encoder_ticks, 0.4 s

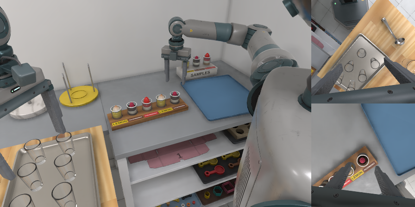R joints 58 87 -50 109 -89 98 113, 448 -576 152, 0 0 -100, -100 3 0, 73. L joints 108 30 -82 103 -71 103 -104, 551 112 315, 0 0 -100, 0 100 0, 128. Torso joints 694. Base. Camera 182 308 637, 33 -76 -56, -93 -37 -4
2713,3037,1481,3289,1035,3168,3339,73,3272,2386,1117,3215,1239,3216,867,128,694,0,0,2048

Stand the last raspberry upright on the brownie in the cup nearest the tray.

2760,3078,1536,3413,1127,3238,3443,128,3272,2386,1117,3215,1239,3216,867,128,694,0,0,2048
